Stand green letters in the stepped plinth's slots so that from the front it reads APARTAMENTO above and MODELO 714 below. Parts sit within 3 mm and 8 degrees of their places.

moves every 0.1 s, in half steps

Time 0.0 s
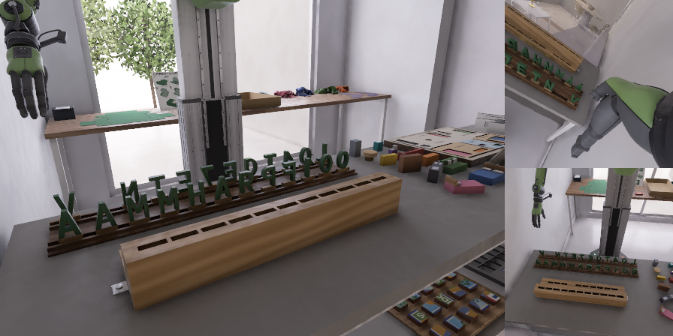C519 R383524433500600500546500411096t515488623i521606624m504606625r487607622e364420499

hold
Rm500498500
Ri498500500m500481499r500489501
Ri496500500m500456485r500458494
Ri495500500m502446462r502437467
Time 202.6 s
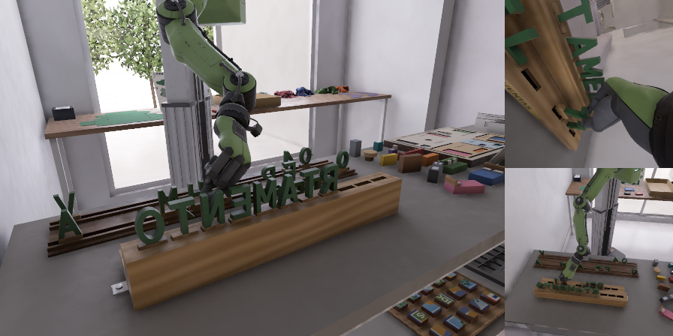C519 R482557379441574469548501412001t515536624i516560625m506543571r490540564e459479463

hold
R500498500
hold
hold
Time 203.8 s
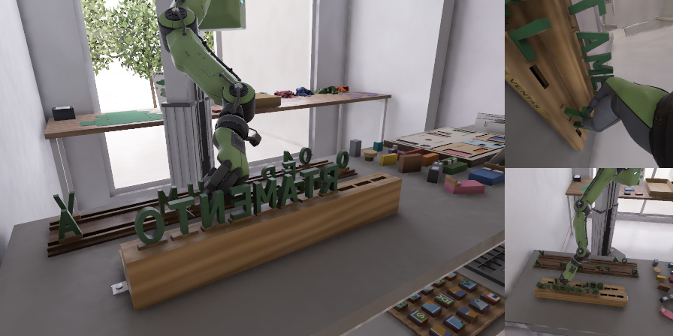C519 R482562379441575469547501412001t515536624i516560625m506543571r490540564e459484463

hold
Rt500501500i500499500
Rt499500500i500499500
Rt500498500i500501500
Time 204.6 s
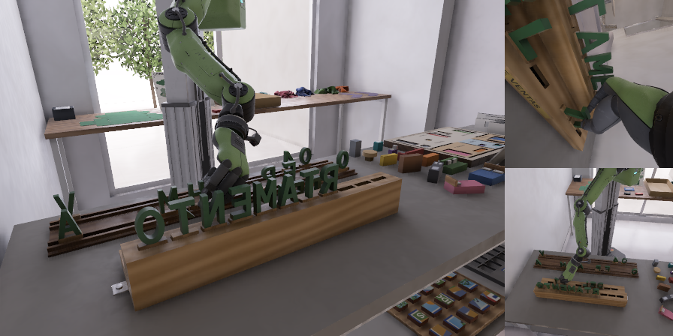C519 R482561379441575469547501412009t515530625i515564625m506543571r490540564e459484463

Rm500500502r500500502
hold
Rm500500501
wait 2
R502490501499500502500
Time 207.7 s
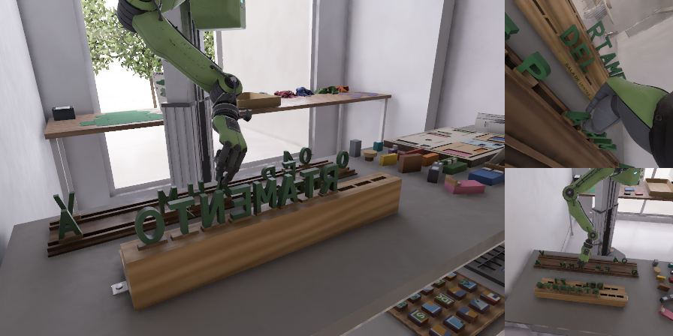C519 R484565421464591478549499413005t515533625i515561626m506543574r490540566e436470463

Rt500505500i501495500
hold
Rt500502499i500498499m500500499r500500499
hold
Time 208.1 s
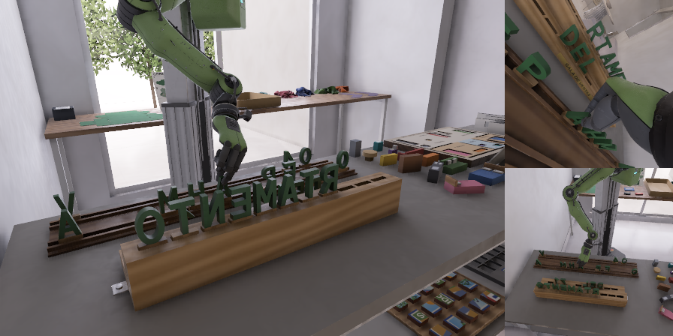C519 R484565421464591478549499413001t515535625i516559626m506543574r490540566e436470463

Rm500500498r500500498
hold
hold
R500496503
R500486503e500486500
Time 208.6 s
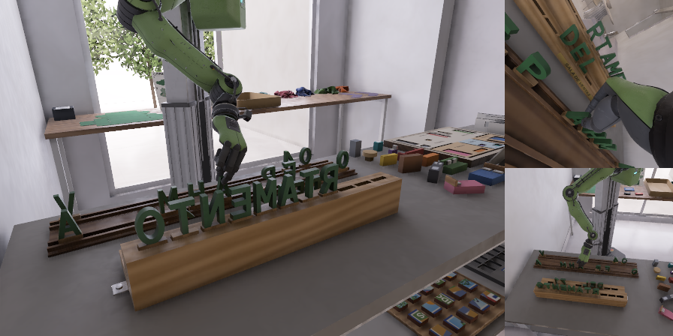C519 R484565421464591478549499413002t515535624i516559625m506544572r490540564e436470463

R500478500e500480500
R501482498e500482503
Re500494503
hold
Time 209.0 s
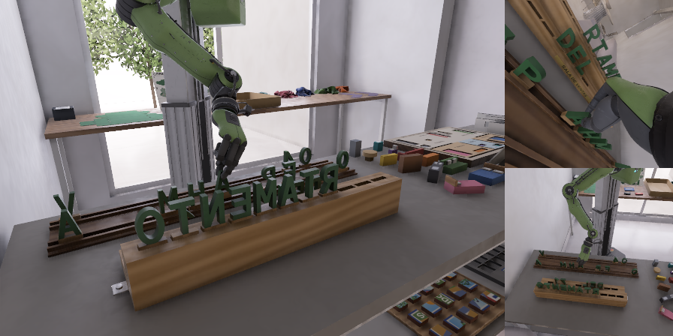C519 R484561421464591478549499413002t515535624i516559625m506544572r490540564e436467463

hold
hold
R514472498497486508500
R531446495493472512500
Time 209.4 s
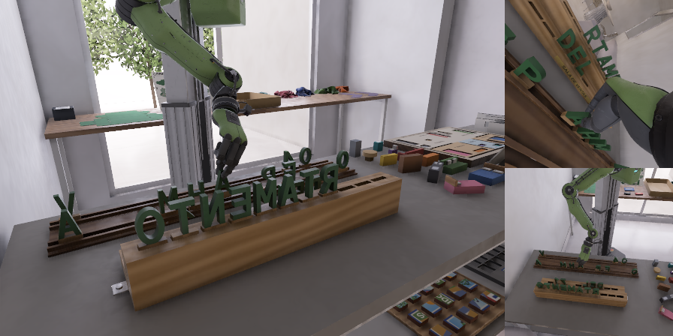C519 R485561421463590477550499414002t515535624i516559625m506544572r490540564e436465461

R551436491490474510500
R568440485485482507500
R582446476486494499500
R588452471488504493500
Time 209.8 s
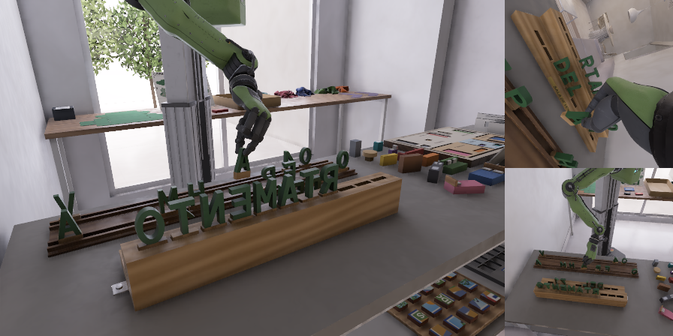C519 R500546417463585462564494424002t515535624i516559625m506544572r490540564e443460456

R590458469490510490500
R588462468494512491500
R587466469497514490500
R587468469501514491500
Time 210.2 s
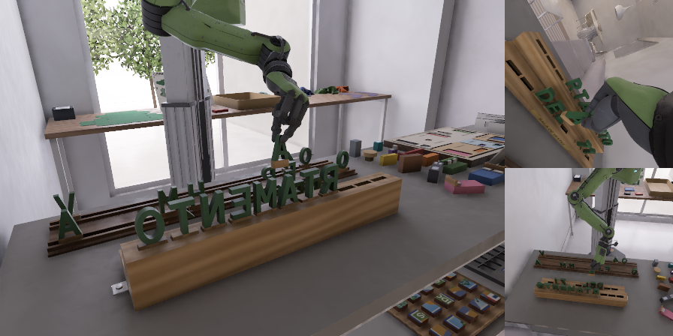C519 R517539411465585461558486419002t515535624i516559625m506544572r490540564e452475460

R586470471503510492500
R583472471508508493500
R580476469509508494500
R575484468511506495500
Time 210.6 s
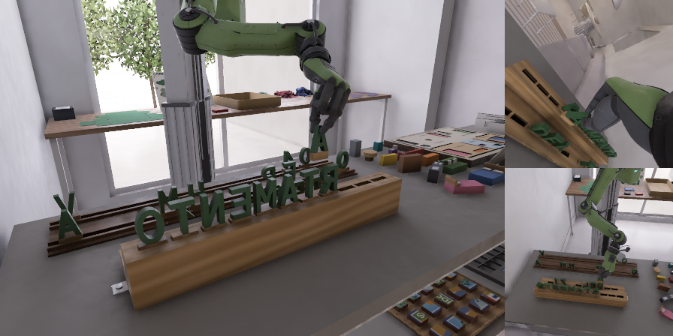C519 R537533404466589469549488414002t515535624i516559625m506544572r490540564e471484464

R560494469511502498500
R542502469510500503500
R526508472509500504500
R512510477508500503500
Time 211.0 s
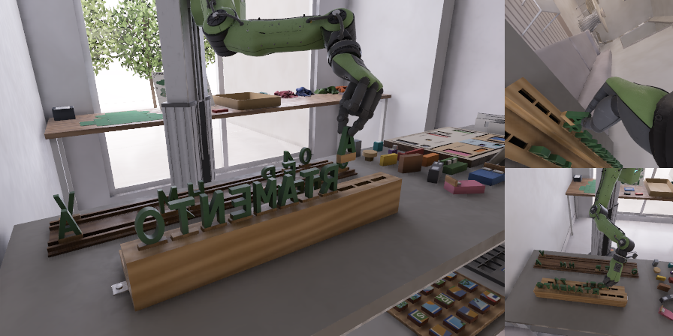C519 R548533398464591477548496412002t515535624i516559625m506544572r490540564e488485466

R504506488
R501500496
hold
hold
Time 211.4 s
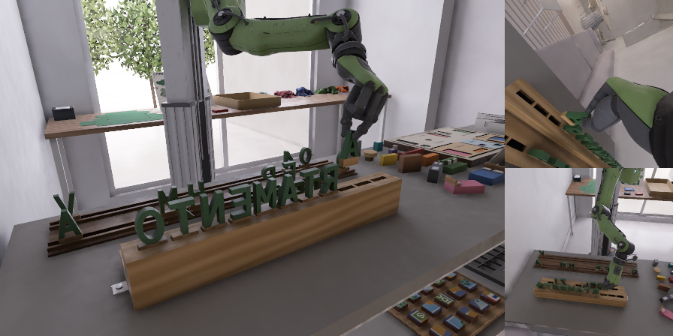C519 R548534396464591478548498412002t515535624i516559625m506544572r490540564e490484466

hold
hold
R500504500
R499518502t501502499m500500499e500516500
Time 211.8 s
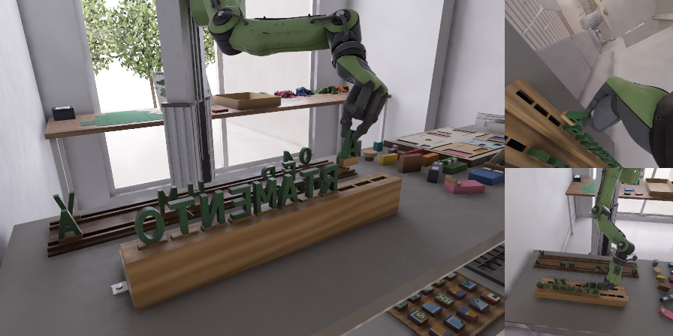C519 R548535396464591478548498412002t515535624i516559625m506544572r490540564e490484466

R499534502e500534500
R500542500e500542500
R501540498e501540498
R503530500e501536498
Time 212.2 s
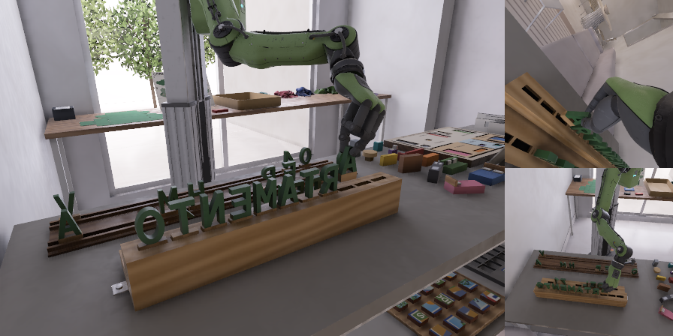C519 R548543396464591478548498412002t515535624i516559625m506544571r490540564e490492466

R502514501
hold
hold
hold
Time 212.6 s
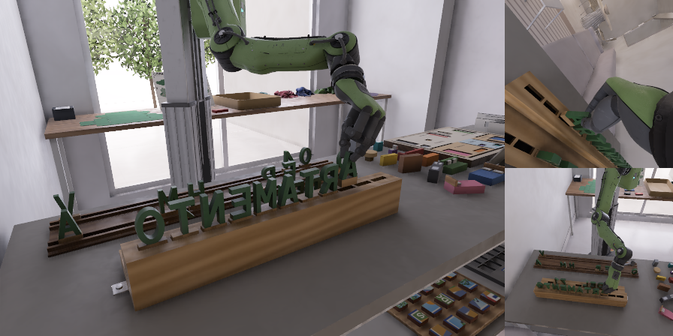C519 R548545396464591478548498412002t515535624i516559625m506544571r490540564e490495466

hold
hold
hold
hold
R499502502497496500500
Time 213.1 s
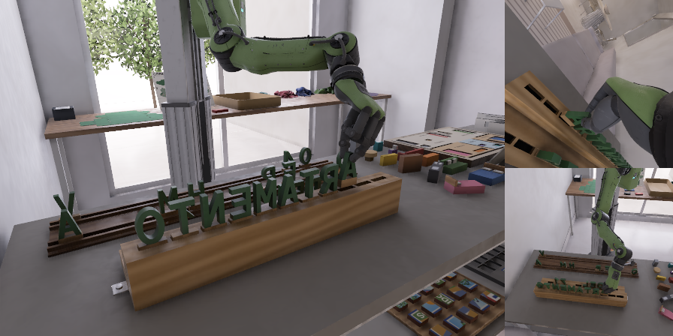C519 R548545396464591478548498412002t515535624i516559625m506544571r490540564e490495466

R499504502496492499500
R499502502497494500500
hold
hold
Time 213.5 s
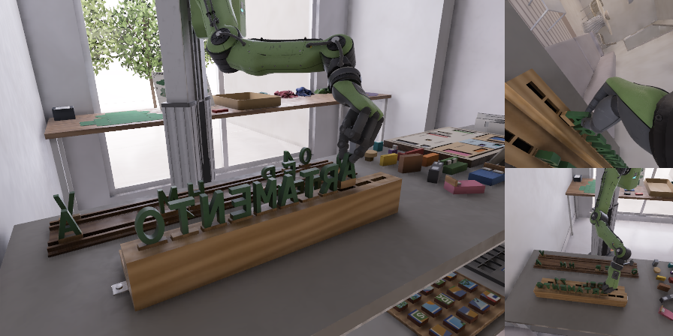C519 R548546396465590475551496414002t515535624i516559625m506544571r490540564e488495466

hold
hold
hold
hold
R500500500498500499500
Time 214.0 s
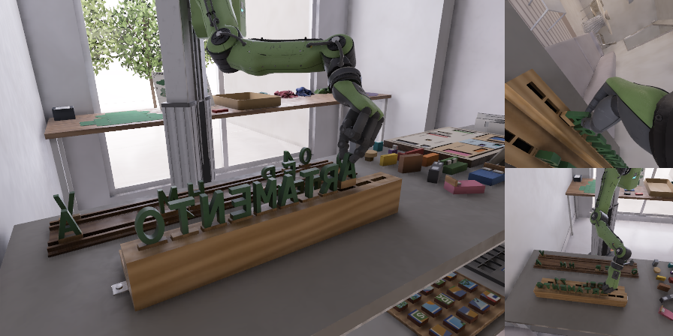C519 R548546396465590475551496414002t515535624i516559625m506544571r490540564e488495466

R498500499
R498498499
hold
hold
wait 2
